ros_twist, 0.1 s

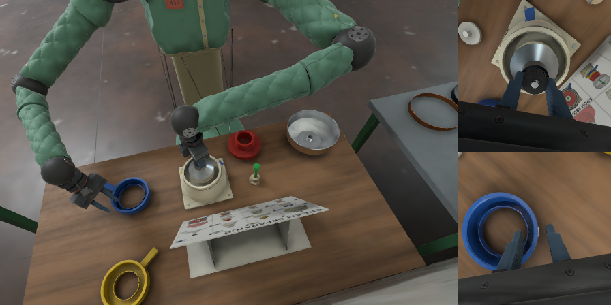R 733 -396 73, 25 38 -89, 84 -55 0, 35. L 679 -56 177, 0 1 -100, 91 41 0, 35. Camera 1131 0 895, -54 6 -84, 18 98 -4

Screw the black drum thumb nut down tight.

right_twist: {linear: {x: 0.000, y: 0.000, z: 0.000}, angular: {x: 0.00, y: 0.00, z: 0.00}}
right_gripper: {position: 0.035}
left_twist: {linear: {x: 0.005, y: 0.008, z: 0.000}, angular: {x: 0.00, y: 0.00, z: 0.00}}
left_gripper: {position: 0.045}
